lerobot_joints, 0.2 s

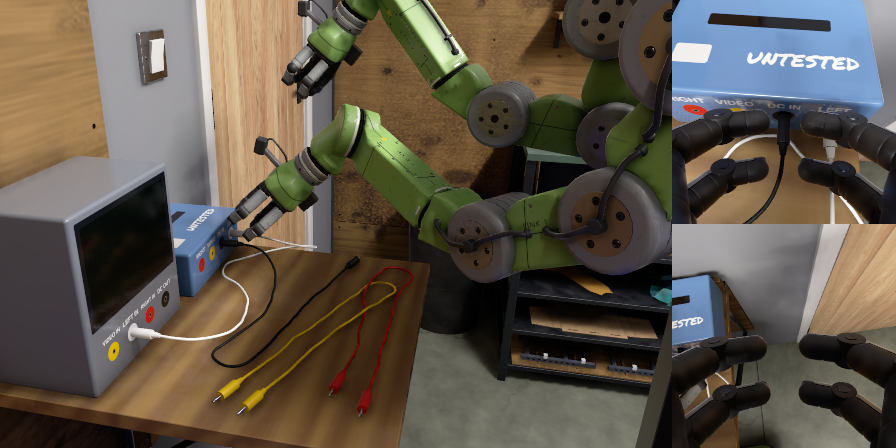R joints 19 -13 94 58 52 -127 128, 577 -338 1130, 60 -8 -80, -14 -99 -1, 19, tips 18 -18 130, 18 18 131, -18 18 131, -18 -18 131. L joints -44 14 36 59 -10 -88 162, 627 -135 938, 76 5 -65, 6 -100 0, 18, tips 18 17 131, 18 -17 131, -18 -18 131, -18 18 130. Torso joints 694. Base. Camera 287 749 1324, 18 -91 -38, -98 -20 1
{"right_j1.pos": 19.0, "right_j2.pos": -12.5, "right_j3.pos": 93.7, "right_j4.pos": 57.6, "right_j5.pos": 52.2, "right_j6.pos": -127.3, "right_j7.pos": 128.3, "right_grip.pos": 15, "right_thumb_x.pos": 18.2, "right_thumb_y.pos": -17.9, "right_thumb_z.pos": 130.1, "right_index_x.pos": 18.4, "right_index_y.pos": 17.5, "right_index_z.pos": 130.5, "right_middle_x.pos": -18.4, "right_middle_y.pos": 17.6, "right_middle_z.pos": 131.0, "right_ring_x.pos": -18.4, "right_ring_y.pos": -17.8, "right_ring_z.pos": 131.0, "left_j1.pos": -44.0, "left_j2.pos": 14.1, "left_j3.pos": 36.3, "left_j4.pos": 58.7, "left_j5.pos": -9.6, "left_j6.pos": -88.5, "left_j7.pos": 162.5, "left_grip.pos": 14, "left_thumb_x.pos": 18.4, "left_thumb_y.pos": 17.5, "left_thumb_z.pos": 130.9, "left_index_x.pos": 18.4, "left_index_y.pos": -16.8, "left_index_z.pos": 130.8, "left_middle_x.pos": -18.4, "left_middle_y.pos": -17.9, "left_middle_z.pos": 130.5, "left_ring_x.pos": -18.4, "left_ring_y.pos": 17.8, "left_ring_z.pos": 130.5, "t1.pos": 693.8, "forward.pos": 0.0, "left.pos": 0.0, "turn_left.pos": 0.0}

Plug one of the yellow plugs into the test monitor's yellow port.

{"right_j1.pos": 18.1, "right_j2.pos": -13.8, "right_j3.pos": 94.0, "right_j4.pos": 58.4, "right_j5.pos": 52.2, "right_j6.pos": -127.2, "right_j7.pos": 128.1, "right_grip.pos": 15, "right_thumb_x.pos": 18.2, "right_thumb_y.pos": -17.8, "right_thumb_z.pos": 130.1, "right_index_x.pos": 18.4, "right_index_y.pos": 17.0, "right_index_z.pos": 130.4, "right_middle_x.pos": -18.4, "right_middle_y.pos": 18.2, "right_middle_z.pos": 130.4, "right_ring_x.pos": -18.4, "right_ring_y.pos": -18.5, "right_ring_z.pos": 130.5, "left_j1.pos": -43.1, "left_j2.pos": 7.7, "left_j3.pos": 44.4, "left_j4.pos": 64.8, "left_j5.pos": 0.0, "left_j6.pos": -101.0, "left_j7.pos": 162.5, "left_grip.pos": 15, "left_thumb_x.pos": 18.4, "left_thumb_y.pos": 18.0, "left_thumb_z.pos": 131.2, "left_index_x.pos": 18.4, "left_index_y.pos": -17.6, "left_index_z.pos": 130.9, "left_middle_x.pos": -18.4, "left_middle_y.pos": -18.1, "left_middle_z.pos": 130.4, "left_ring_x.pos": -18.4, "left_ring_y.pos": 18.0, "left_ring_z.pos": 130.4, "t1.pos": 693.8, "forward.pos": -0.2, "left.pos": 0.1, "turn_left.pos": 0.0}
